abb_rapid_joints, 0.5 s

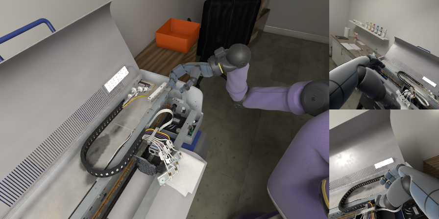R joints 16 47 37 137 43 -100 98, 424 -467 147, 78 37 -51, 37 -92 -11, 28, tips 17 19 105, 26 62 107, 7 62 107. L joints 87 29 -38 133 -117 89 -59, 395 32 274, 10 -88 -46, -99 -13 4, 83, tips 17 11 104, 26 -92 107, 7 -92 107. Torso joints 371. Camera 642 16 585, -23 -65 -72, -94 33 0
T_ROB_R: MoveAbsJ [15.9,47.4,36.9,137.4,42.6,-99.6,97.7], vmax, fine, tool0;
T_ROB_R: g_MoveTo 27.6;
T_ROB_R: Set_thumb [16.8,18.7,105.5];
T_ROB_R: Set_index [26.3,61.9,106.7];
T_ROB_R: Set_middle [7.2,61.9,106.7];
T_ROB_L: MoveAbsJ [86.6,29.5,-37.9,133.2,-117.4,88.8,-58.6], vmax, fine, tool0;
T_ROB_L: g_MoveTo 82.6;
T_ROB_L: Set_thumb [16.7,10.8,104.2];
T_ROB_L: Set_index [26.3,-91.7,106.6];
T_ROB_L: Set_middle [7.2,-91.7,106.6];
Set_torso [371.4];

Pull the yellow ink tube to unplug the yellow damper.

T_ROB_R: MoveAbsJ [14.3,40.0,31.6,136.2,39.9,-102.3,114.4], vmax, fine, tool0;
T_ROB_R: g_MoveTo 10.3;
T_ROB_R: Set_thumb [17.0,21.2,105.3];
T_ROB_R: Set_index [26.3,56.4,106.7];
T_ROB_R: Set_middle [7.2,56.4,106.7];
T_ROB_L: MoveAbsJ [86.5,29.5,-37.9,133.3,-117.5,88.8,-58.6], vmax, fine, tool0;
